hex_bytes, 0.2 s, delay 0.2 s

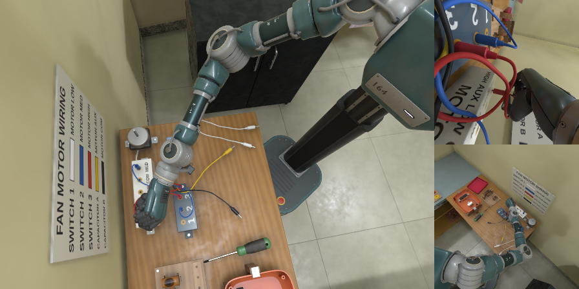R -186 769 43, -81 45 -37, 35 -14 -93, 0, tips 16 39 105, 19 56 107, 7 44 67, -10 42 59, -22 40 54. Base. Camera 865, 5 94 33, 100 -6 0

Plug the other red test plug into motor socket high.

8067F9805800800800FFF80180D7FD8027EC7F58008007F17FA8107DC8048007EF800800800
